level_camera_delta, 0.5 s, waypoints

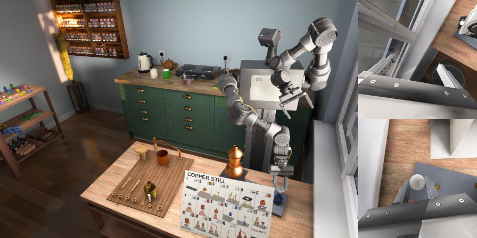R 457 956 859, -7 87 -49, -99 0 13, 38. L 598 642 1092, 48 80 -36, -83 55 13, 110. Base. Camera 1079, -4 51 86, 100 7 0

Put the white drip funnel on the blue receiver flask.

R499513501500500500498 L500500500 B500500500
